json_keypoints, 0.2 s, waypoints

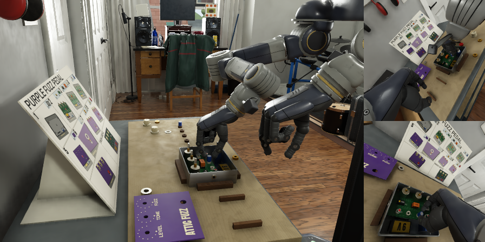R 471 7 59, 2 -2 -100, 94 -33 3, 4, tips 15 33 123, 16 60 125, 7 45 63, -10 43 56, -22 42 51. L 397 226 168, 2 -1 -100, -91 42 -3, 12, tips 15 -28 125, 15 -66 126, 6 -44 74, -10 -40 66, -21 -39 60. Base. Camera 669 680 405, -17 -93 -34, -99 17 1
{"right": {"points": [468.0, 9.5, 179.4, 459.3, 11.3, 59.1, 482.3, 3.1, 59.8], "thumb": [14.8, 33.4, 123.4], "index": [16.4, 60.4, 125.3], "middle": [6.8, 45.2, 62.5], "ring": [-10.0, 42.8, 56.1], "little": [-22.1, 41.9, 50.9]}, "left": {"points": [394.3, 227.2, 288.4, 382.5, 232.4, 168.0, 411.6, 218.7, 168.9], "thumb": [15.1, -27.6, 124.6], "index": [15.1, -65.7, 125.8], "middle": [6.2, -43.9, 74.0], "ring": [-10.0, -40.1, 66.0], "little": [-21.4, -38.8, 59.5]}, "base": [0.0, 0.0, 0.000]}

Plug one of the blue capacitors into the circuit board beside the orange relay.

{"right": {"points": [468.1, 9.8, 188.8, 459.0, 11.7, 68.5, 482.8, 3.2, 69.2], "thumb": [14.8, 32.4, 123.4], "index": [16.4, 61.4, 125.3], "middle": [6.8, 44.2, 65.5], "ring": [-10.0, 41.8, 58.1], "little": [-22.1, 40.9, 52.9]}, "left": {"points": [394.3, 227.1, 288.3, 382.4, 232.4, 168.0, 411.6, 218.7, 168.8], "thumb": [15.0, -27.4, 124.5], "index": [14.9, -65.7, 125.8], "middle": [6.1, -43.9, 73.8], "ring": [-10.1, -40.1, 65.9], "little": [-20.6, -38.9, 59.4]}, "base": [-0.1, 0.0, 0.000]}
